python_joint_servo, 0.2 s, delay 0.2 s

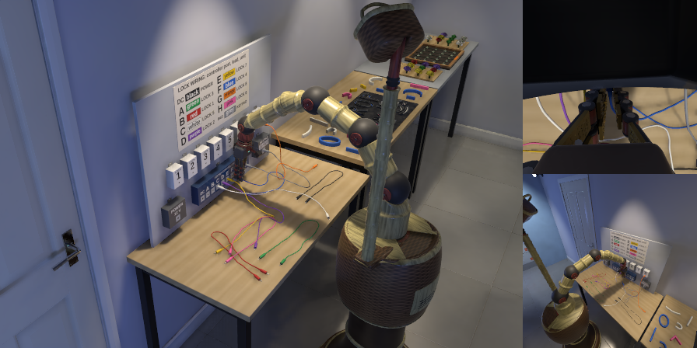R joints -8 39 23 66 2 44 -9, 777 108 111, 13 4 -99, 26 -97 0, 10. Torso joints 239. Base. Camera -832 1452 1453, 62 -57 -54, -67 -74 1
arm.servo_j([-0.135, 0.682, 0.398, 1.153, 0.033, 0.763, -0.150])
arm.gripper.move(0.010)
torso.move(0.239)
base.move(0.000, 0.000, 0.000)

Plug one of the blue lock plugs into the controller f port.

arm.servo_j([-0.139, 0.718, 0.376, 1.109, 0.028, 0.786, -0.143])
arm.gripper.move(0.000)
